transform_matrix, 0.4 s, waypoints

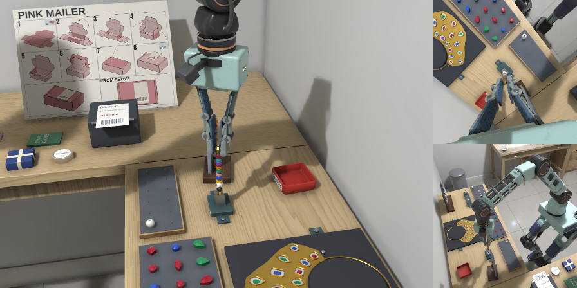R 596 59 152, -1 -1 -100, -82 57 0, 12. Base. Camera 404 -637 594, 22 82 -52, 96 -27 -2
matrix: -0.566 -0.824 -0.007 0.596 -0.824 0.566 -0.007 0.059 0.009 0.002 -1.000 0.152; gripper: 0.012
base: 0.000 0.000 0.000

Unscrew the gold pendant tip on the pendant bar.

matrix: 0.240 -0.971 -0.010 0.596 -0.971 -0.240 0.000 0.059 -0.002 0.010 -1.000 0.152; gripper: 0.000
